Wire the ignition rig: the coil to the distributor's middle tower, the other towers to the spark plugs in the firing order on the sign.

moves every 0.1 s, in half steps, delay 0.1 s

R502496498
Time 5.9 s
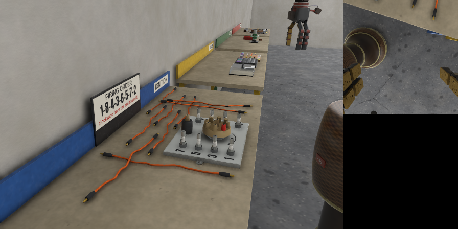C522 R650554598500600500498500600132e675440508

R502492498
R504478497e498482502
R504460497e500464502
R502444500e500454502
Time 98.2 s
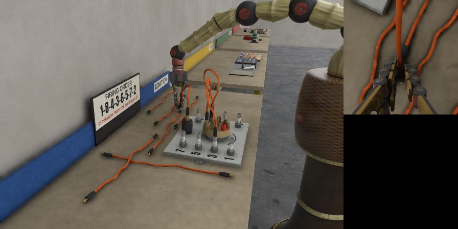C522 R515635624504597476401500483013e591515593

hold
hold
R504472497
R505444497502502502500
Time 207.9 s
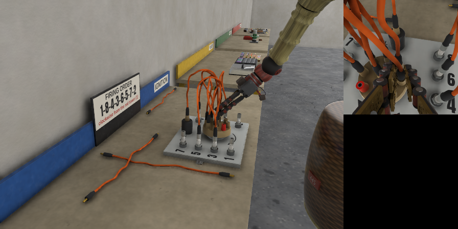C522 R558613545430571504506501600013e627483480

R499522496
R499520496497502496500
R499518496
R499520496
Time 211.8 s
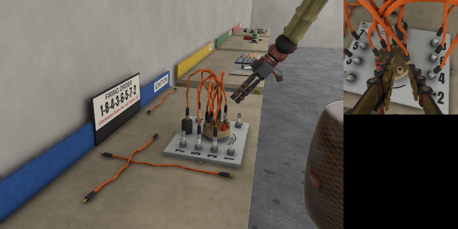C522 R572594539440580504508501600027e633463467

R451388461497500474500
R448390464499498474500
R440396463499494474500
R422410465501488473500
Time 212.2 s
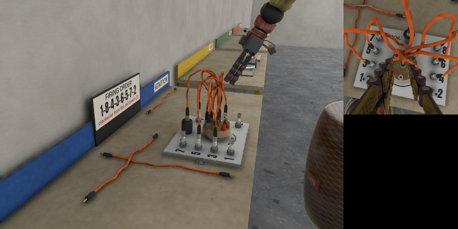C522 R562572531456590504509500600027e629445455

R406428470502478471500
R390460481503468473500
R384494493504460477500
R386530502504454481500
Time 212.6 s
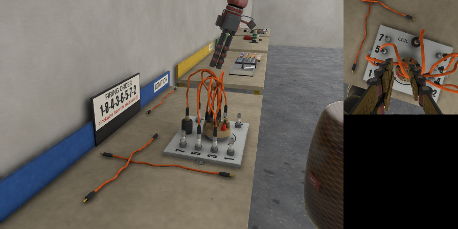C522 R543557526474597501494498600027e619440455

R394548509505450485500
R402562509504450489500
R406568509506452491500
R412576507508454490500
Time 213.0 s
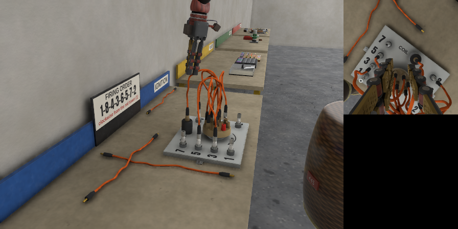C522 R520566528489599496460499592027e597452466

R416584507508454490500
R424592507511454492500
R431598510511456492500
R438602508513460493500
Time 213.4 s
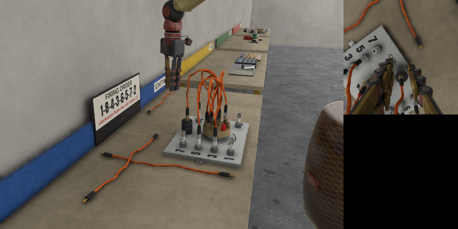C522 R502584531499600499432500574027e578470473

R446606507513460493500
R452610505513462495500
R456608505511464496500
R469598506509474496500
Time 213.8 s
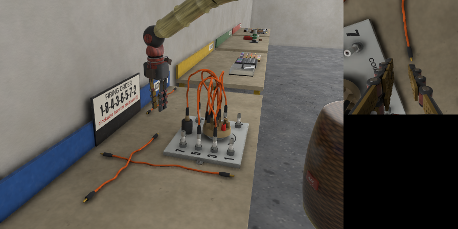C522 R489607533505600508414500552027e565491475

R483582507506484499500
R497560507
R505538505503498504500
R504516501
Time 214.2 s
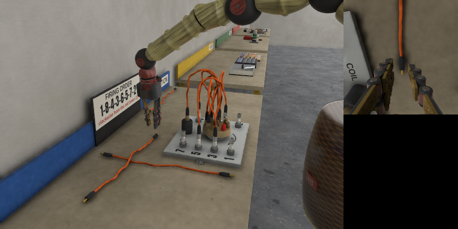C522 R484625535507599512408502540027e558507476

R504502499
hold
hold
R504514499
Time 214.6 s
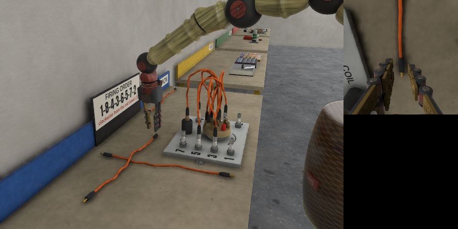C522 R485628535506599513408500540027e558508476

R505530503
R507544505
R503544505
R505536503
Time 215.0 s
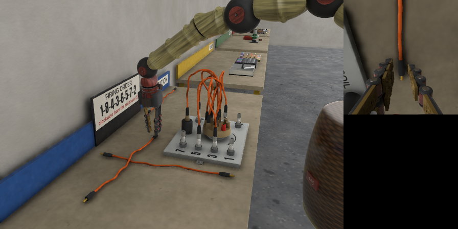C522 R485634536506599513408500540027e558513477

R504522501
R504508499
hold
hold
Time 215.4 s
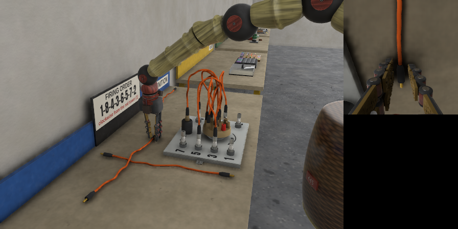C522 R485640537506599513408500540027e557518478

hold
R502496498500500500473
hold
hold
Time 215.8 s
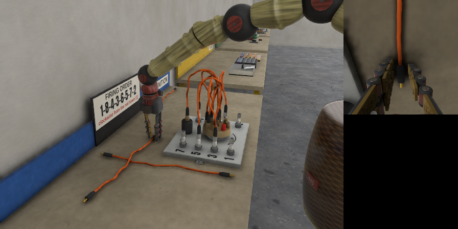C522 R485640537506599513408500540027e557518478

hold
hold
hold
hold
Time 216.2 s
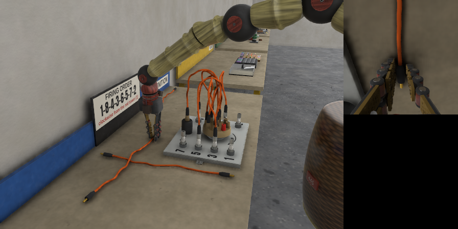C522 R485640537506599513408500540016e557518478

hold
hold
hold
R504496497
